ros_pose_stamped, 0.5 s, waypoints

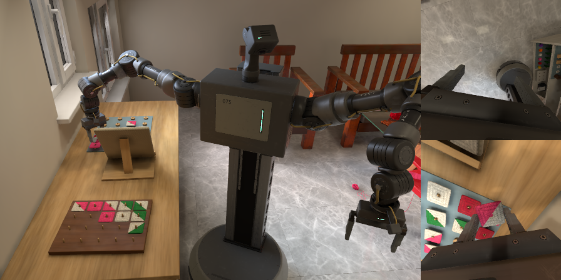R 63 -785 81, 0 0 -100, 89 -45 0, 55. L 446 481 230, 0 0 -100, 0 -100 0, 110. Base. Camera 1224 287 947, -80 -31 -51, -36 93 1
right_pose: {position: {x: 0.0635, y: -0.7855, z: 0.0813}, orientation: {x: 0.851, y: 0.525, z: -0.003, w: 0.000}}
right_gripper: {position: 0.0553}
left_pose: {position: {x: 0.4462, y: 0.4813, z: 0.2296}, orientation: {x: -1.000, y: 0.000, z: 0.000, w: 0.000}}
left_gripper: {position: 0.1100}
base: {forward: 0.0000, left: 0.0000, turn_left: 0.000}

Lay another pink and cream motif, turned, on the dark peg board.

right_pose: {position: {x: 0.2648, y: -0.7514, z: 0.0809}, orientation: {x: 0.950, y: 0.313, z: 0.001, w: 0.001}}
right_gripper: {position: 0.0398}
left_pose: {position: {x: 0.4462, y: 0.4813, z: 0.2294}, orientation: {x: -1.000, y: 0.000, z: 0.000, w: 0.000}}
